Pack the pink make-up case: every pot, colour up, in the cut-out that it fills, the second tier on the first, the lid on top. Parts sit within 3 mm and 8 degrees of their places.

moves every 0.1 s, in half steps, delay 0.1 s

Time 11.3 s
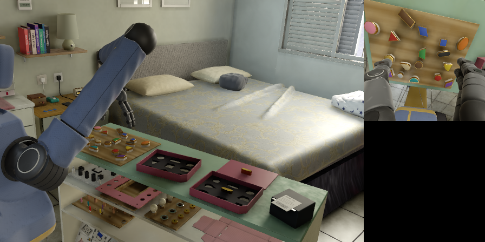C520 R424662690500600500590500456152t500408677i515590678m485590678e463544588

hold
Re505496507
hold
Re503496506
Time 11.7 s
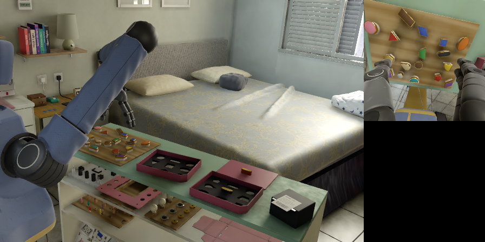C520 R424663690500600500590500456152t500408677i515590678m485590678e464542590

R498496499
hold
hold
hold
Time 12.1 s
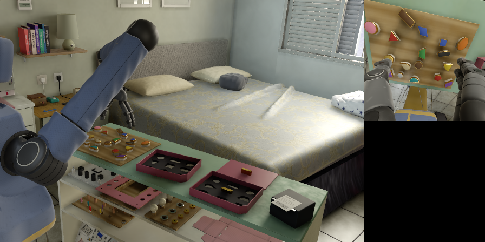C520 R424662690500600500590500456152t500408677i515590678m485590678e465541590

R496498500
hold
Re502502508
hold
Re504498509
Re506498510
R498498499e508494511
